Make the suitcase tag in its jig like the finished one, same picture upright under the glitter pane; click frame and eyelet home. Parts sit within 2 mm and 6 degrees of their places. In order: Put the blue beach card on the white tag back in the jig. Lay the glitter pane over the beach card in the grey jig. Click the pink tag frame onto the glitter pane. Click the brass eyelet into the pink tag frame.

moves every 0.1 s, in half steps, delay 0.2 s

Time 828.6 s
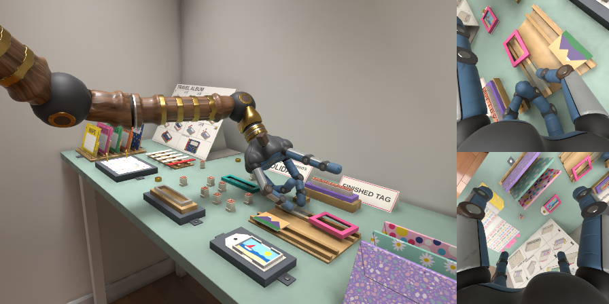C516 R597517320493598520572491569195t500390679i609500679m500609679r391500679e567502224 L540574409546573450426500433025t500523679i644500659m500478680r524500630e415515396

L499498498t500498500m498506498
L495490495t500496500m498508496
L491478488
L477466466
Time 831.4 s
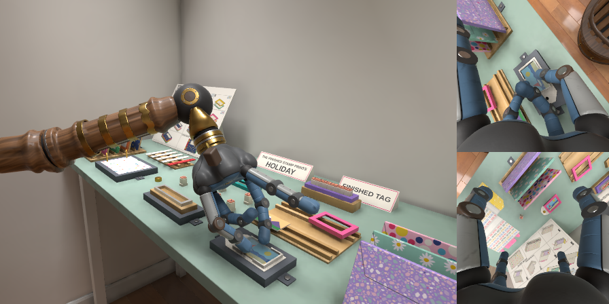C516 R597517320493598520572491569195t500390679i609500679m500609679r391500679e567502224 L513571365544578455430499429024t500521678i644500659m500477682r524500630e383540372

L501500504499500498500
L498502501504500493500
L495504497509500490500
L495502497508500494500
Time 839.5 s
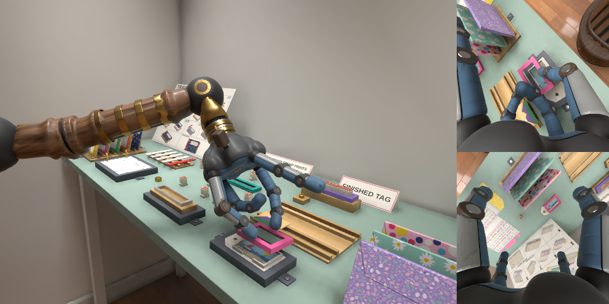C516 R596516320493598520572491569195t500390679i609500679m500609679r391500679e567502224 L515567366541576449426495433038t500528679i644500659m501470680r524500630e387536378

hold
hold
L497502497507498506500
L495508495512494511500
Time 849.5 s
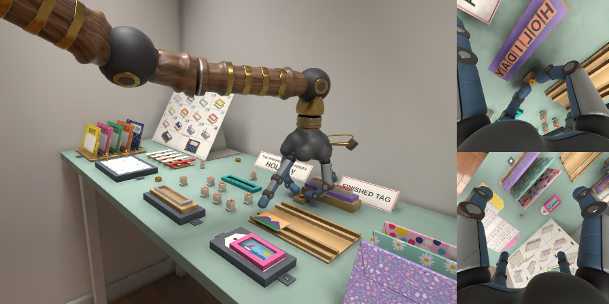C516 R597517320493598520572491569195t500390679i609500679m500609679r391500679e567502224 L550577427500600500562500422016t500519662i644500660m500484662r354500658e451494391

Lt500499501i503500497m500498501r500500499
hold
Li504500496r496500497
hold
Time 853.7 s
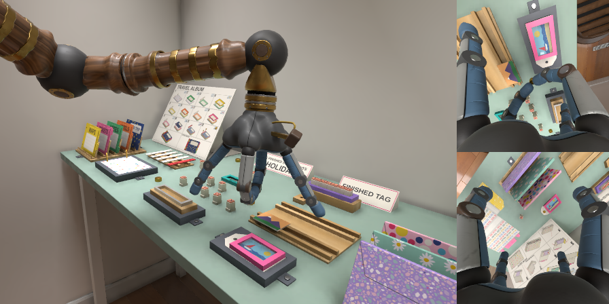C516 R597517320493598520572491569195t500390679i609500679m500609679r391500679e567502224 L510562381494599491461489409006t500513663i628500672m499487664r377500674e411502406

L480530479496516499500r503500501
L490520489t500484486i504500497m503525478
L497510497i503500498m503525477r503500501
L498502500500500500500r503500501
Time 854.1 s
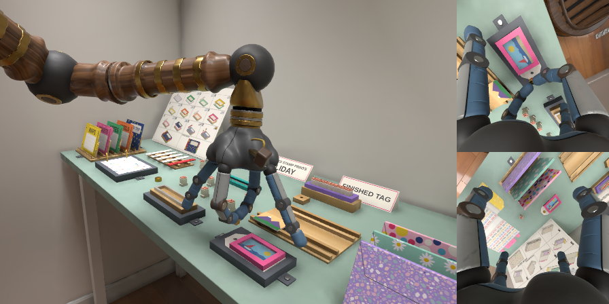C516 R597516320493598520572491569195t500390679i609500679m500609679r391500679e567502224 L505569374493599488445486417006t500513663i627500673m499487664r380500675e408505405

L498498500
hold
hold
hold
L500498500
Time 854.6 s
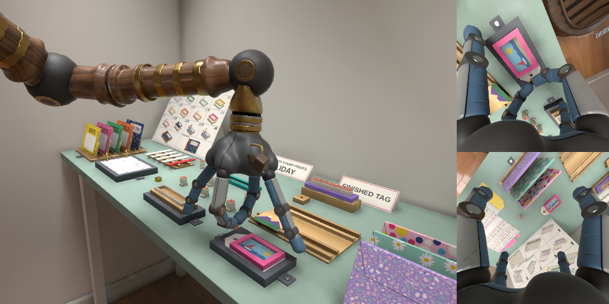C516 R597517320493598520572491569195t500390679i609500679m500609679r391500679e567502224 L505570374493599488445486417006t500513663i627500673m499487664r384500676e408505405

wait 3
Li506500496m504525477r491500495
Lr490500494
Lr490500494
Li505500496r490500494
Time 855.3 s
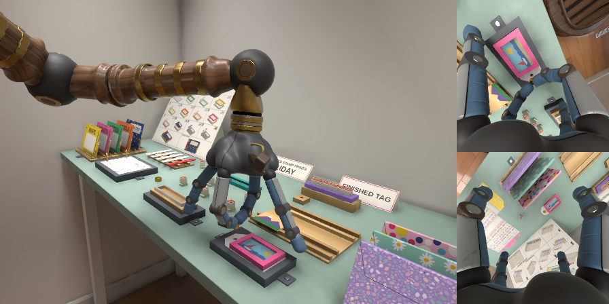C516 R597517320493598520572491569195t500390679i609500679m500609679r391500679e567502224 L505570374493599488445486417006t500513663i629500671m499487664r380500674e408505405

Li505500496r490500493
Li505500496r491500493
Lr492500494
Lr494500495
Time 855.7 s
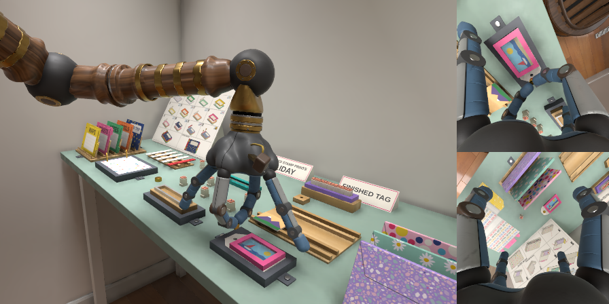C516 R597517320493598520572491569195t500390679i609500679m500609679r391500679e567502224 L505570374493599488445486417006t500513663i632500669m499487664r366500665e408505405

hold
hold
L496508499502500499500
L496518499505500497500
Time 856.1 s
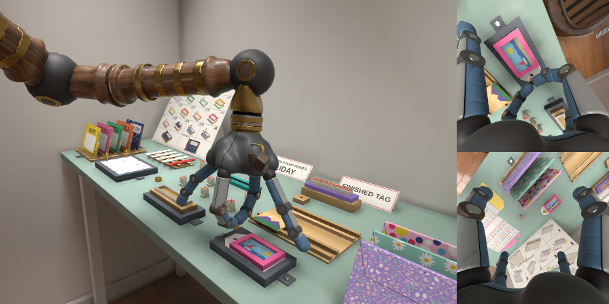C516 R597517320493598520572491569195t500390679i609500679m500609679r391500679e567502224 L505570374493599488445486417006t500513663i633500669m499487664r361500661e408505405

L497522497505500495500
L496520499505500495500
L496514499
L498508500
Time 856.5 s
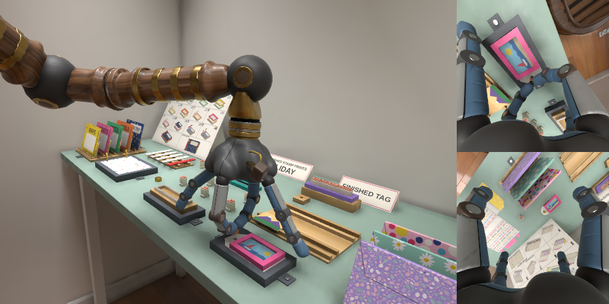C516 R597517320493598520572491569195t500390679i609500679m500609679r391500679e567502224 L505574374495600491445490417006t500513663i633500669m499487664r360500661e406507404

L500504500
L500502502502500499500
L496502499514500491500e495496503
L495502495524500485500
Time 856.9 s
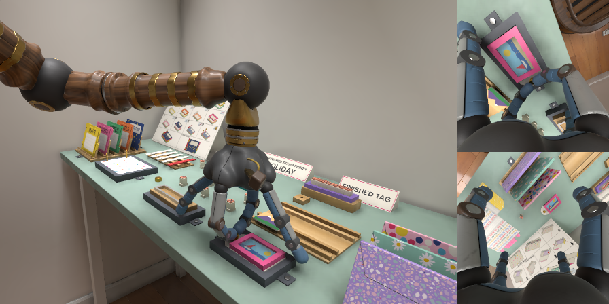C516 R597517320493598520572491569195t500390679i609500679m500609679r391500679e567502224 L505576374496600492445491417006t500513663i633500669m499487664r360500661e406508404

L495500495517500490500
hold
hold
hold
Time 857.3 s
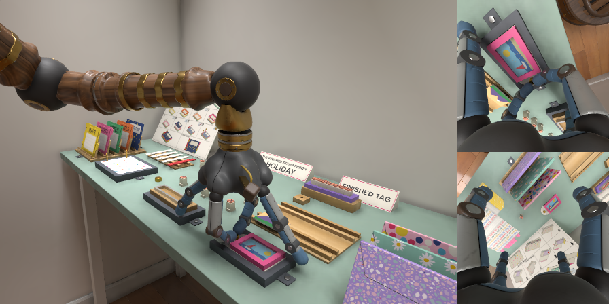C516 R596516320493598520572491569195t500390679i609500679m500609679r391500679e567502224 L505576374503600504445505417006t500513663i633500668m500487664r360500661e403508404

hold
L498504500
L498508500
L500512498
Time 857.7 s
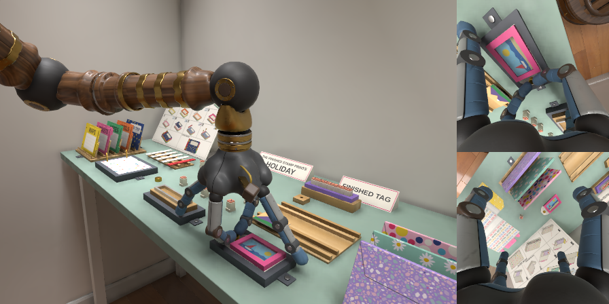C516 R597516320493598520572491569195t500390679i609500679m500609679r391500679e567502224 L504576374503600504445505417006t500512663i633500668m505487663r360500661e403508404

L500516498
L500518498
L500520498i506500496m497522482
L500522498500500500500
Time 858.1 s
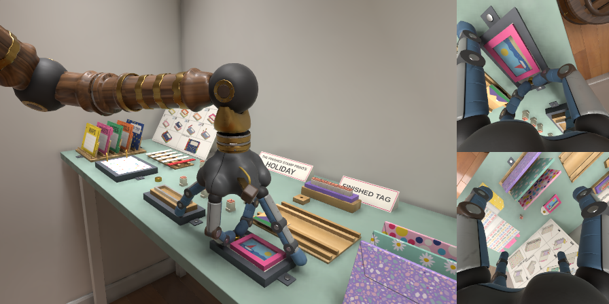C516 R596516320493598520572491569195t500390679i609500679m500609679r391500679e567502225 L504577374503600504445505417006t500512662i633500668m506487663r360500661e403508404

Li505500496
L500516498i505500496
L500512498i505500496
L500506498t500488491i505500495
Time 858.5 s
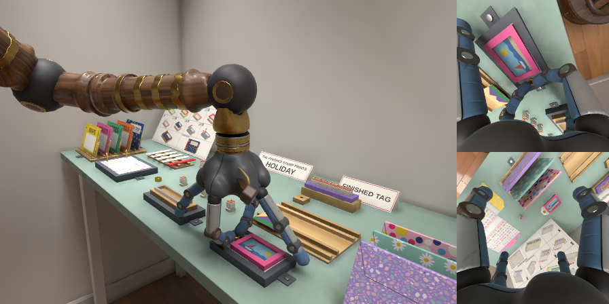C516 R596516320493598520572491569195t500390679i609500679m500609679r391500679e567502225 L504577374504600504445506417006t500512661i638500664m506486662r360500661e403508404

L500502498
L500502498
hold
hold
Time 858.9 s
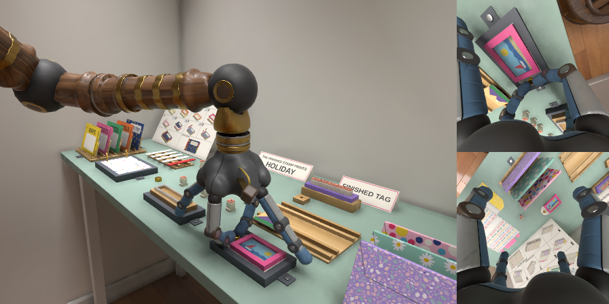C516 R597517320493598520572491569195t500390679i609500679m500609679r391500679e567502225 L504577374503600504445505417006t500513662i640500663m506487663r360500661e403508404

hold
L501502496t500491493i504500497m498517487
L501500496t500497498i502500499m499506496
L500498498t500501500i501500500m500499500
L500496498t500502500i499500501
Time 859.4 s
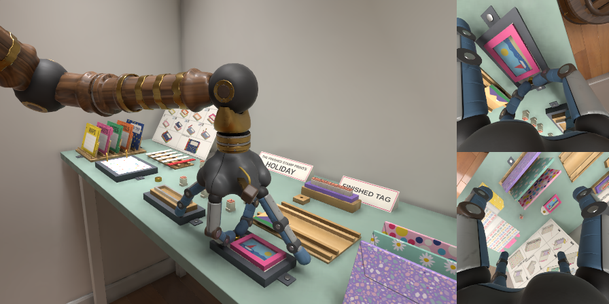C516 R597516320493598520572491569195t500390679i609500679m500609679r391500679e567502224 L504576374503600504445505417006t500513662i640500663m505487663r360500661e403508404

L500484498t500502500m500497500e507490506
L499466498t500505500i501500499m499494500r498500499e504484509
L494440499495500495500t500510500i504500497m497489500r496500498e491482512
L490418498489500487500t500515500i505500495m496486500e472484514
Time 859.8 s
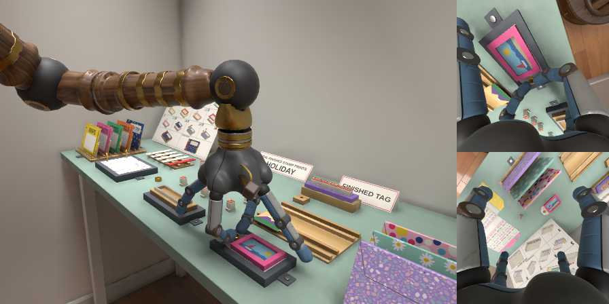C516 R597516320493598520572491569195t500390679i609500679m500609679r391500679e567502224 L505573374503600504445505417011t500516662i639500664m505484663r360500660e404507405

L486408497484500480500t500516503i505500496m497483503r497500499e450494511
L482408496479502475500t500515509i504500496m498482511r498500499e436504503
L475410492477502474500t500514514m499484515e427510495
L472416489477500474500i505500496m499489511e427516487
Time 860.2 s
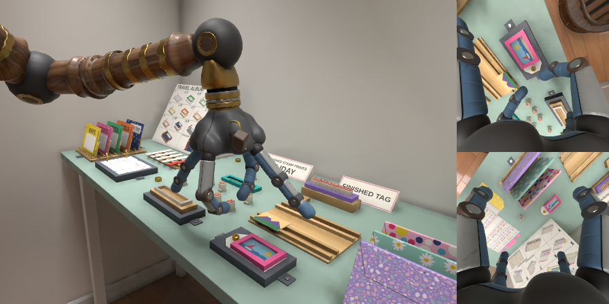C516 R597516320493598520572491569195t500390679i609500679m500609679r391500679e567502224 L502552373519598491445503417054t500537669i642500661m501463670r355500658e393505407

L474436490479500477500t500504505
L481462493482502479500r499500500
L490482498489502487500
L496494499t500502500
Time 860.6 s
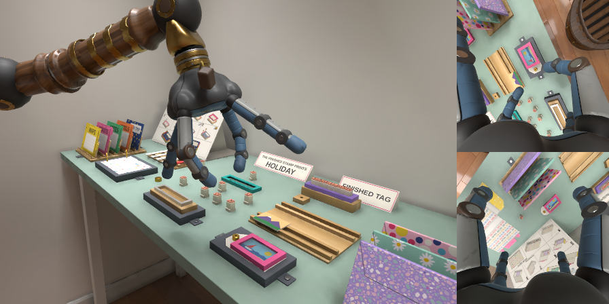C516 R596516320493598520572491569195t500390679i609500679m500609679r391500679e567502224 L498539371535591478445501417068t500543677i646500658m500455677r354500657e378510403

Lt500502501
hold
hold
hold
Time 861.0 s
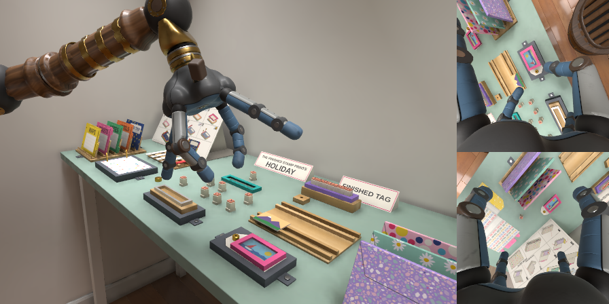C516 R597517320493598520572491569195t500390679i609500679m500609679r391500679e567502224 L498539371535591477445500417070t500545677i646500657m500455677r354500658e376511403

L497500497
L497502497
hold
hold
hold
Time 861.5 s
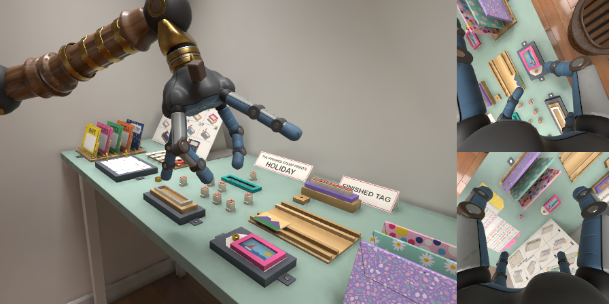C516 R597516320493598520572491569195t500390679i609500679m500609679r391500679e567502224 L498540370535591477445500417070t500545678i646500657m500455677r354500658e376511402

hold
hold
hold
hold
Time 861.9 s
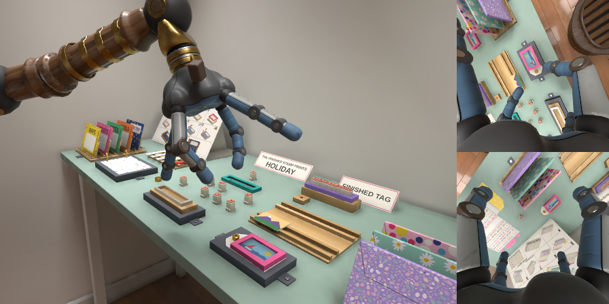C516 R597516320493598520572491569195t500390679i609500679m500609679r391500679e567502224 L498540370535591477445500417070t500545678i646500657m500455677r354500658e376511402

hold
hold
hold
hold
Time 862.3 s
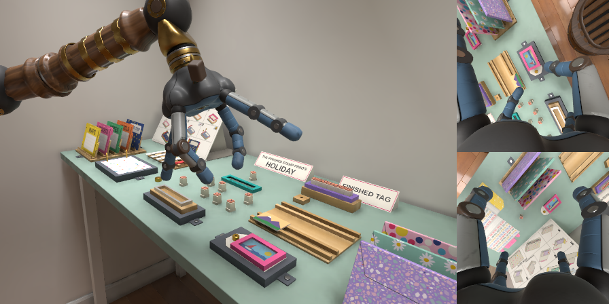C516 R597516320493598520572491569195t500390679i609500679m500609679r391500679e567502224 L498540370535591477445500417070t500545678i646500657m500455677r354500658e376511402

done
